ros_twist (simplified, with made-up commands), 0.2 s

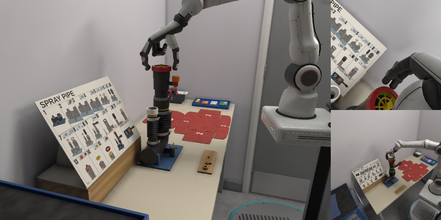R 678 72 409, -1 0 -100, 100 -1 -1, 98, tips 21 7 177, 34 126 178, 9 126 178, -14 57 94, -30 56 84. Base. Camera 526 1194 586, 11 -94 -32, -99 -12 1

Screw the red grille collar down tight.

twist: {linear: {x: 0.002, y: -0.006, z: -0.001}, angular: {x: -0.02, y: -0.02, z: 0.95}}
gripper: {position: 0.097}
thumb: {thumb_x: 0.000, thumb_y: 0.000, thumb_z: 0.000}
index: {index_x: 0.000, index_y: 0.000, index_z: 0.000}
middle: {middle_x: 0.000, middle_y: 0.000, middle_z: 0.000}
ring: {ring_x: 0.000, ring_y: 0.000, ring_z: 0.000}
little: {little_x: 0.000, little_y: 0.000, little_z: 0.000}
cmd_vel: {linear: {x: 0.000, y: 0.000}, angular: {z: 0.00}}
